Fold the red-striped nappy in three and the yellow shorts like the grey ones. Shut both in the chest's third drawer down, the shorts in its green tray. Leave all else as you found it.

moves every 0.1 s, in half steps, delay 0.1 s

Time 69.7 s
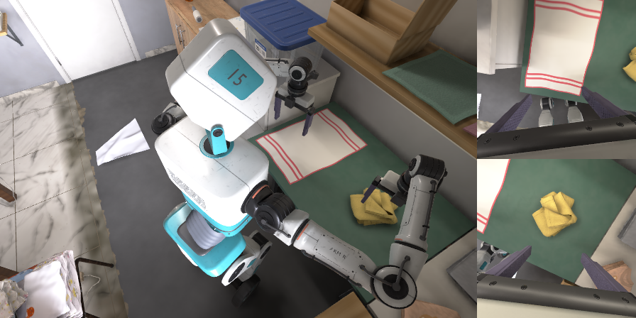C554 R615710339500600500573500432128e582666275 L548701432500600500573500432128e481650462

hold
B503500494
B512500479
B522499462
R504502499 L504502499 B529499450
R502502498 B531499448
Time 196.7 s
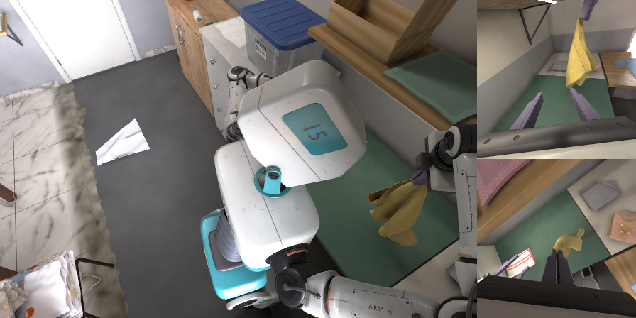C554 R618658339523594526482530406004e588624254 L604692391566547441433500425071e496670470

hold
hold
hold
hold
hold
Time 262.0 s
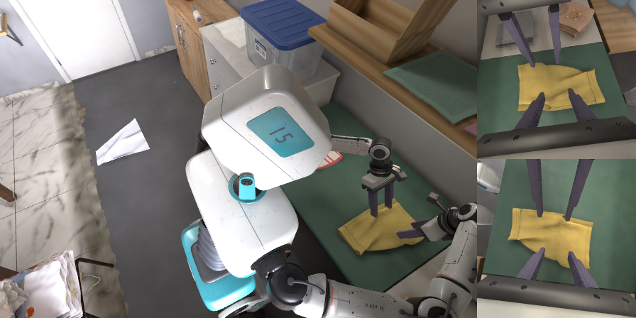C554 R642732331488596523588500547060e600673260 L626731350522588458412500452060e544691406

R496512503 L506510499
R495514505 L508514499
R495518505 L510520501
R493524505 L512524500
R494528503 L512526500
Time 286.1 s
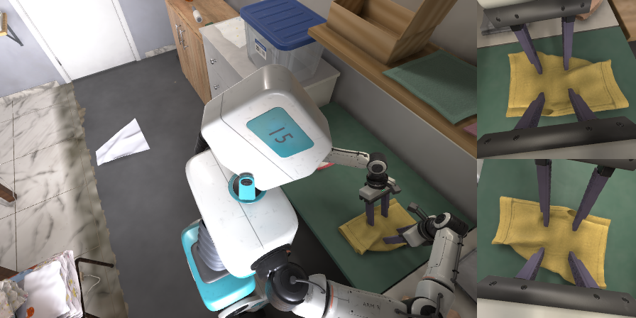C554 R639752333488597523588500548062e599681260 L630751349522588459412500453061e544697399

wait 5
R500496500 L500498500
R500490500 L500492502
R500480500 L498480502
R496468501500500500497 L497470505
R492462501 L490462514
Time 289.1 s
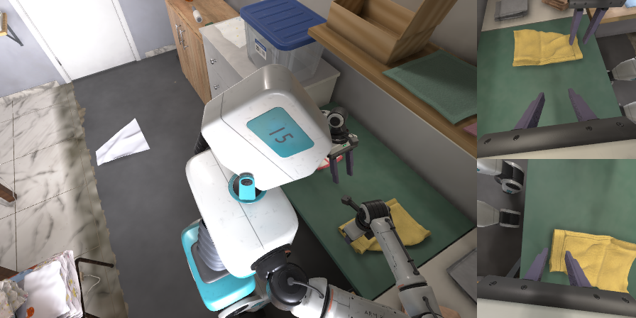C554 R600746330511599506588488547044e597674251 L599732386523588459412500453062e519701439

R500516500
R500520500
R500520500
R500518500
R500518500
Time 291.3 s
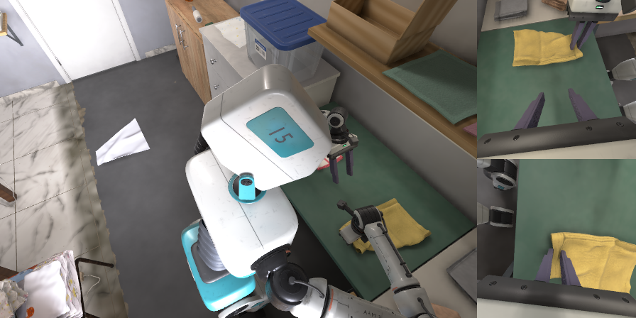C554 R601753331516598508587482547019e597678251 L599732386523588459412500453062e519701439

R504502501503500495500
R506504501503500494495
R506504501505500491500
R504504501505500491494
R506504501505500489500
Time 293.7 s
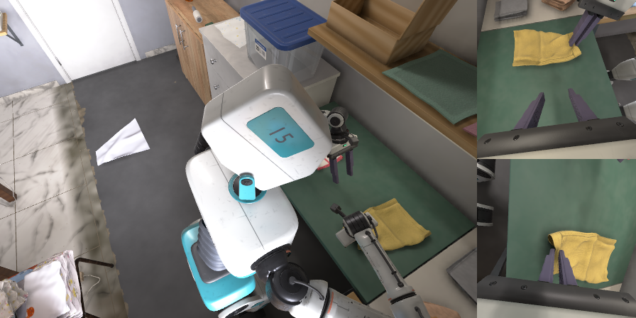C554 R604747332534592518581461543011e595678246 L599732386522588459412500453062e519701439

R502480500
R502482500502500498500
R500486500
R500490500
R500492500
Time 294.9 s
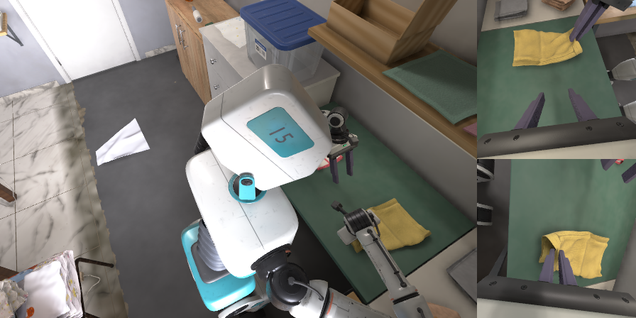C554 R604742332536591519581460543011e595675246 L599732386522588459412500453062e519701439

R495518497495500509500
R492524497495500511500
R492526497495500511500
R492526497494500513500
R495520497495500511500
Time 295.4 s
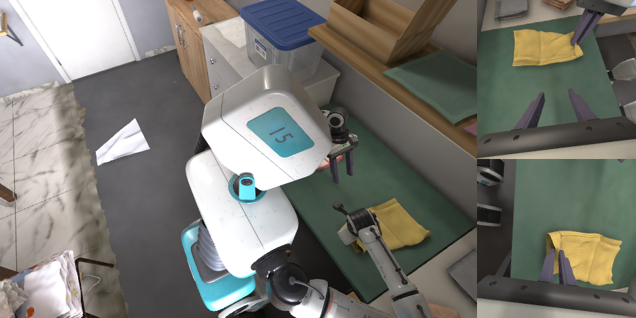C554 R602748331527595515584469545011e596677247 L599732386522588459412500453062e519701439

R496514499497500506514
R498508498495500507500e504494512
R500502498493500511534
R502496500495500511500
R502492502495500509540
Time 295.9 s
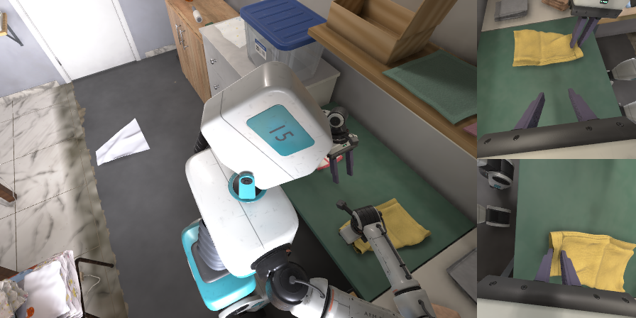C554 R601750331519598510586478546020e597677250 L599731386523588459412500453062e519700438

R504490501495500509530
R504488501493500511500
R502490502493500511500
R503492504493500511500
hold
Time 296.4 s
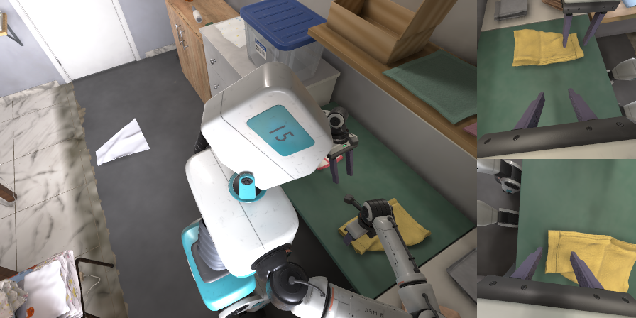C554 R602748331508600504588491547072e598675253 L599732386522588459412500453062e519701438

R500500500
R500504498
R500506500
R500510500
R500514500
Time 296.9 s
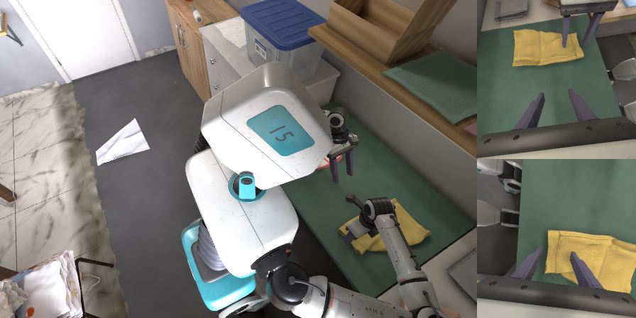C554 R602748331507600503588493547072e598675254 L599732386522588459412500453062e519701438

R500516500
R500516500
R500514500
R500514500
R500510500
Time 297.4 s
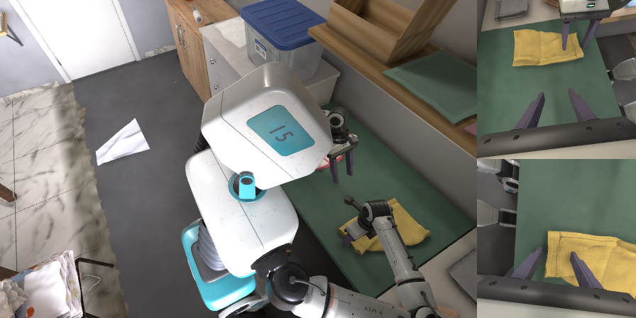C554 R602752331507600503588493547072e598677255 L599732386522588459412500453062e519701438

R500506500
R500504500
hold
hold
R500504500498500502500
R500504500499500504496
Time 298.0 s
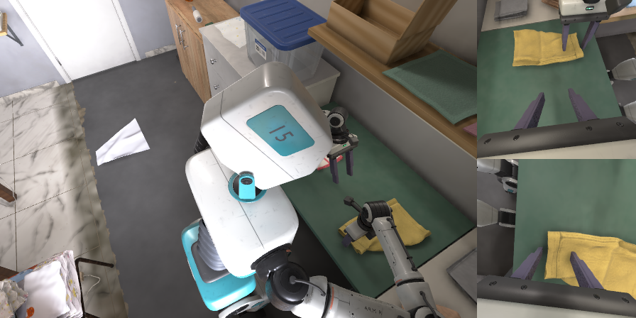C554 R602753331506600503588493547072e598678255 L599732386523588459412500453062e519701438

hold
hold
hold
R498502500498500502494
R500502500
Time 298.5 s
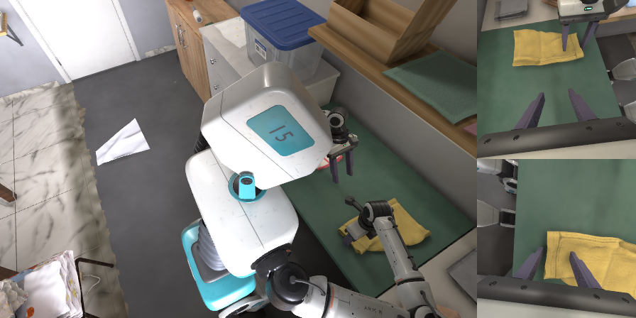C554 R603753331505600503588494547062e598678255 L599732386522588459412500453062e519701438

R502502502500500500495
R504502501
R504504501500500500494
R505502503
R504502501500500500496
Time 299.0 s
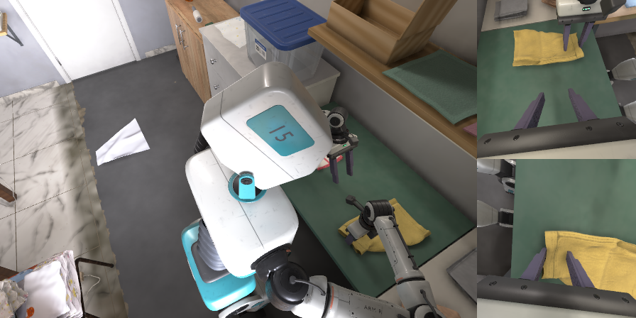C554 R603753332505600503588494547051e598678256 L599732386523588459412500453062e519701438

R505504503
R505504503500500500494
R506502503
R504502501500500500495
R506504503
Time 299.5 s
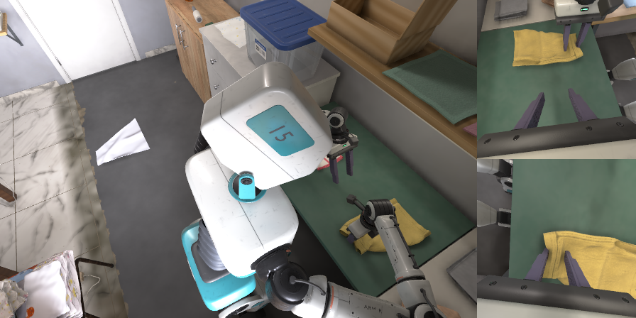C554 R605753333506600503588493547037e599678256 L599732386523588459412500453062e519701438

R505504503502500498500
R506502503
hold
R504502501
hold
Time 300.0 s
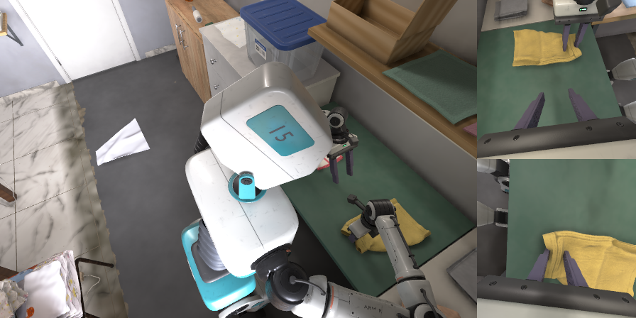C554 R606753333507600504588492547036e599678256 L599732386523588459412500453062e519701438

hold
hold
R502502500500500500495
hold
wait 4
R500502500500500500495
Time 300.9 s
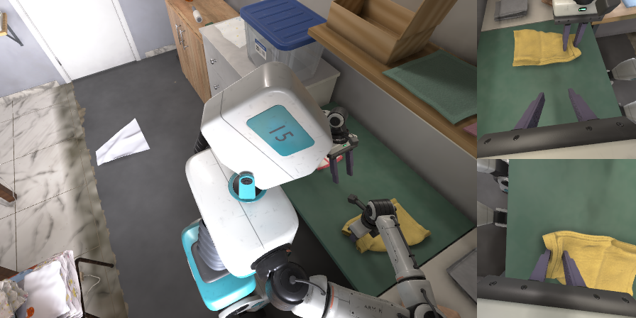C554 R606753333507600504588492547032e599678256 L599732386522588459412500453062e519701438

R502502502500500498500
R504504501500500498494
R504502501502500498500
R504502501502500498495
R506502503501500496500
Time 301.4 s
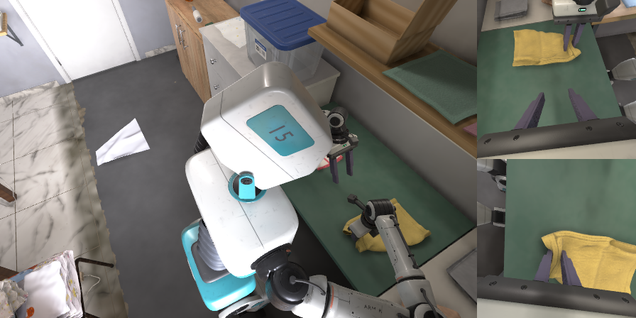C554 R607753334509600505588490547021e599678256 L599732386523588459412500453062e519701438

R506504503501500496495
R506502503501500496500
R506502503503500495493
R506502503503500494500
R504502501503500494500
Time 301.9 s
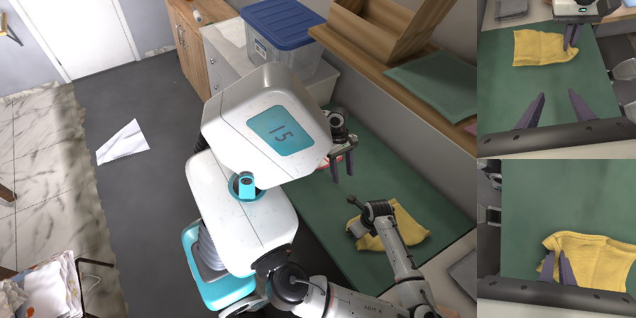C554 R608753335513599507587486547011e598678255 L599732386523588459412500453062e519701438

hold
hold
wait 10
R502500500
R502496500
R502488500
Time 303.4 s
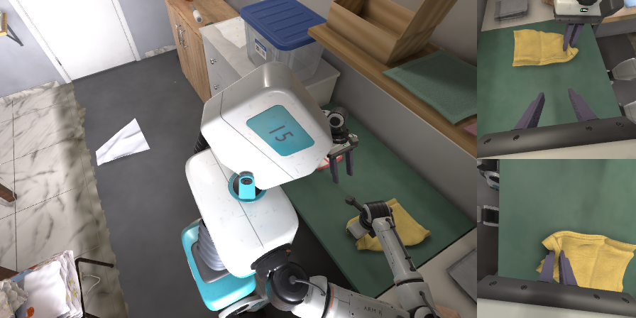C554 R609753335515598508587483546011e598678255 L599732386523588459412500453062e519701438

R502482500502500498500e501482496
R500480500e501482494
R498478500500500498500e500494500
R500476500500500498500e500492498
R498480500
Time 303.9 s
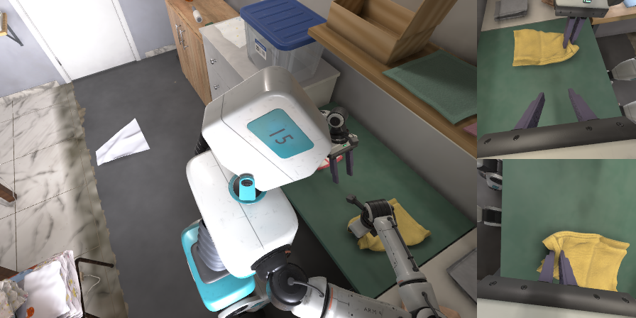C554 R609749335517598509587481546011e598676254 L599732386522588459412500453062e520701439

R498482500502500498500
R498480500
R500484498
R500492500
R500498500
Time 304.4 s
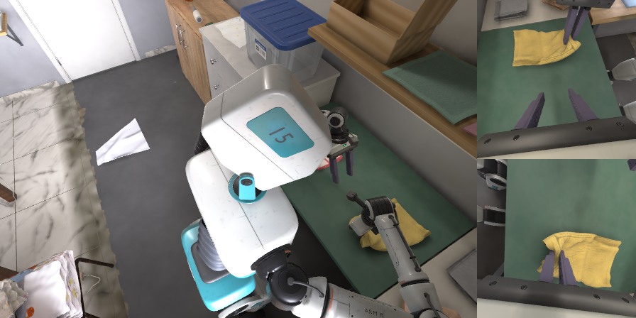C554 R608743335518598510586479546011e598673253 L599732386522588459412500453062e519701439

hold
hold
R498496500
R498494498
R494488497498500502500
R489484495499500504500
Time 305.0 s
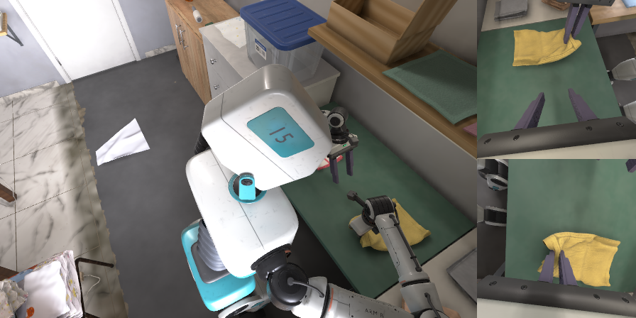C554 R608742334518598510586479546011e598673253 L599732386522588459412500453062e519701439

R485478492499500504500
R480474489497500505500
R476474487495500507500
R472478486495500509500
R470480484495500509500
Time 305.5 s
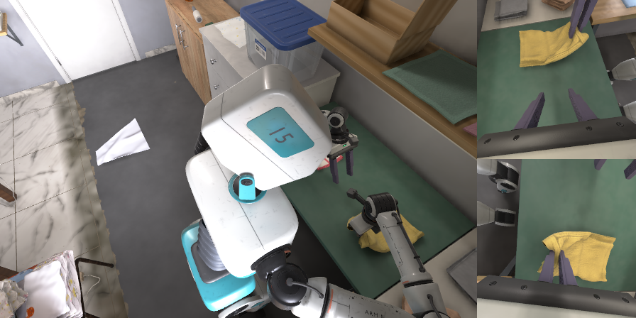C554 R603736332514599507587484547011e598671252 L599732386522588459412500453062e519701439

R469480482495500509500
R467482482495500509500
R467486482497500508500
R467488480497500506500
R465488481495500507500e497486494
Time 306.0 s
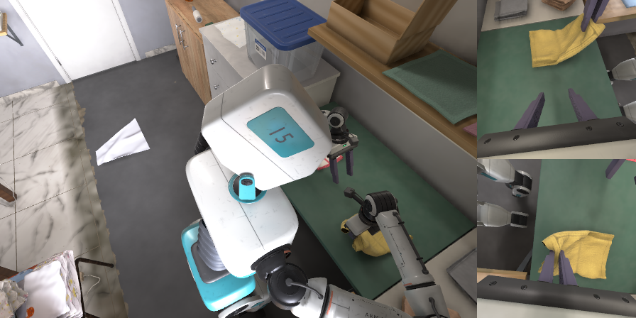C554 R596731328507600504588492547011e597669250 L599732386522588459412500453062e519701439

R465490483495500509500
R465492483495500509500
R465494481495500509500
R467494482497500506500
R474496485497500506500
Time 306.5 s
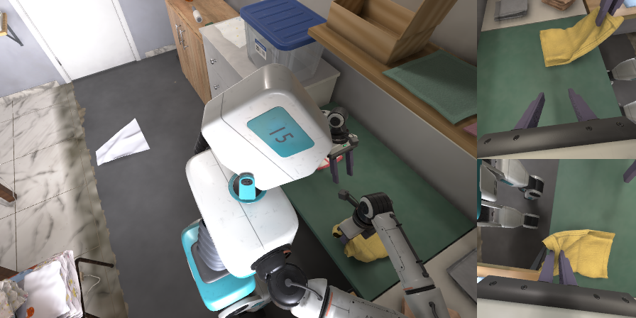C554 R585729322499600499588501547011e596667248 L599732386522588459412500453062e519701439

R480496489
R487498494499500504500
R492498497
hold
hold
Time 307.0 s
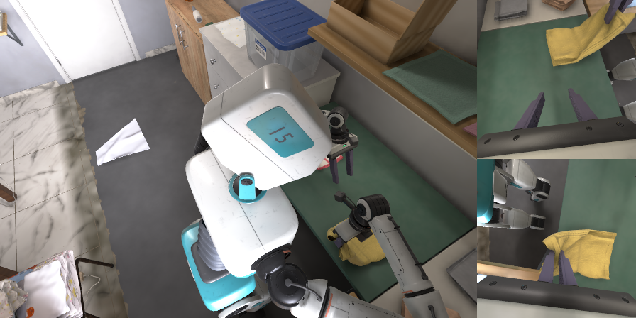C554 R580728319495600498588505547011e596667247 L599732386522588459412500453062e519701439

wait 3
R502498500
R504498501498500502500
R507496505
R507494507497498505500
R509492507497498505500
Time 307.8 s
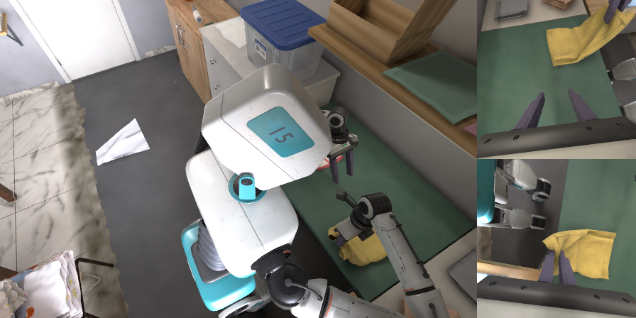C554 R581727320494600497588507547011e596667248 L599732386522588459412500453062e519701439

R511492509497500505500
R514492510497500506500
R518492512497498508500
R520492513495498509500
R520492515495498509500
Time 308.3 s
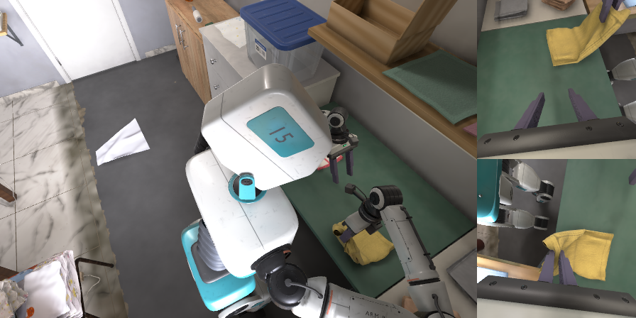C554 R585725323487599493586515548011e598666252 L599732386522588459412500453062e519701439

R523494517495498509500
R525496517495498509500
R525498519495498509500
R527500519493498509500
R527500519493498509500e505492538
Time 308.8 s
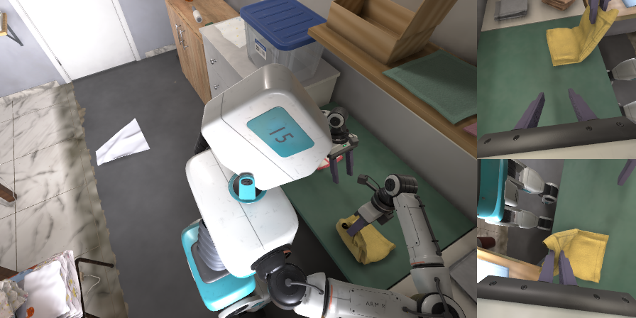C554 R591724327479597488584525549011e600667261 L599732386522588459412500453062e519701439

R525502519495498509500e505486538
R525500519495498507500e502482532
R525504517495498507500e503488536
R527504519495498507500e502492540
R527502519497498506500e499482538
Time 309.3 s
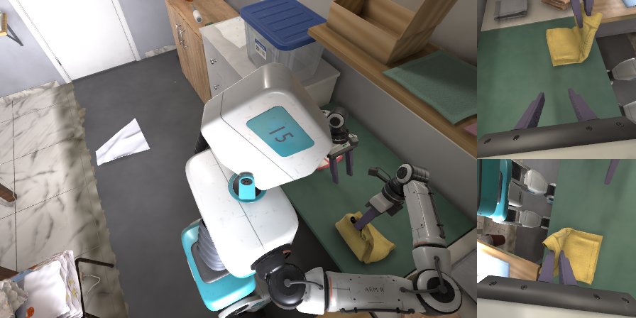C554 R599724333469593481580536549011e601664271 L599732386522588459412500453062e519701438

R527504517497498506500
R527504517497498506500
R527508517497498505500
R525512517497498505500e495496539
R523516517497498505500e494492543
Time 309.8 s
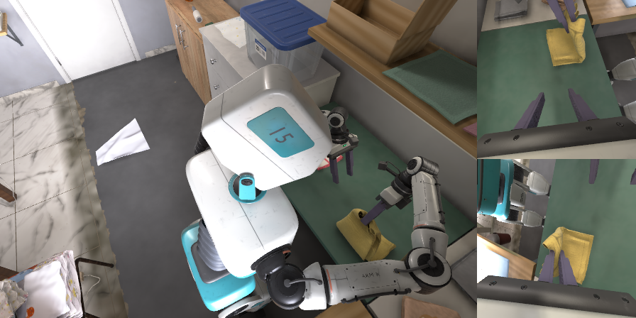C554 R605725337464591478577542549011e601663283 L599732386522588459412500453062e519701439

R525518517
R524520515498500502500
R522522513498500502500
R520522513498498500500
R518524512
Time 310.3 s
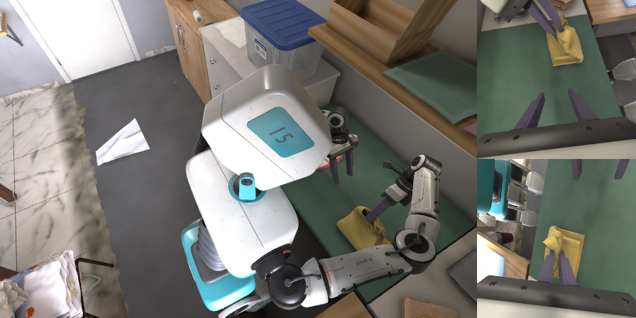C554 R612731342461589475574547548011e599665294 L599732386522588459412500453062e519701439

R518528512500500500500
R516528510
R514528510
R513528508
R509528507
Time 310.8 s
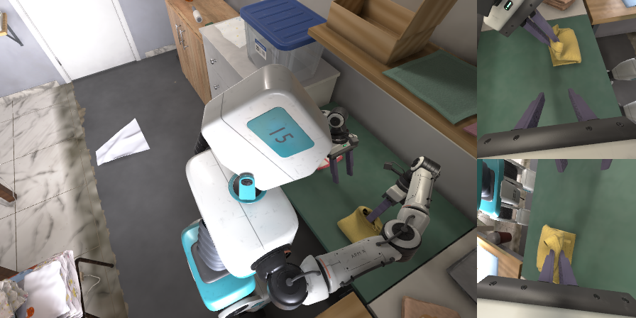C554 R617739345460588475574547548011e597670302 L599732386522588459412500453062e519701439

R507524505
R506522503
R504518501
R502516502
R502514500
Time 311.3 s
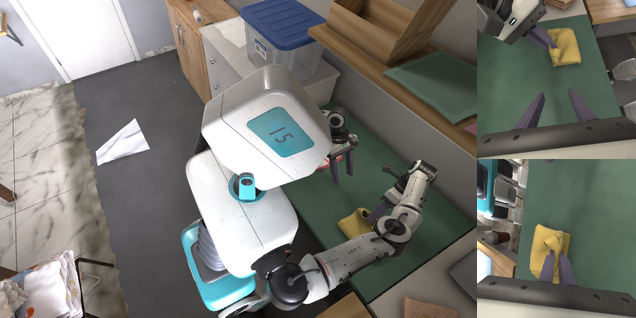C554 R618745346461588475574547549011e596675307 L599732386522588459412500453062e519701439

R500510500
R500506500
hold
R500502500
hold
hold
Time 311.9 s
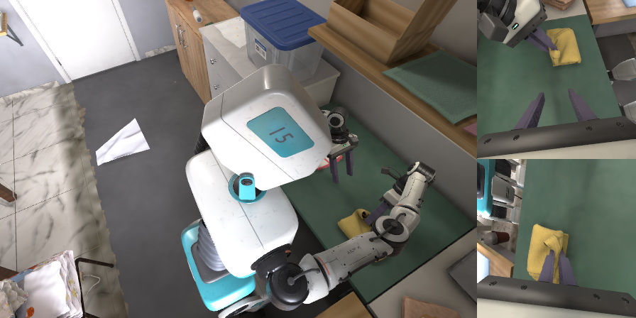C554 R618747346461588475574547549011e595676308 L599732386522588459412500453062e519701439

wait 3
R502500500501500496515
R502500500507500489533
R506500503512500484500e522470442
R511502507513500480538
R516500510515500476500
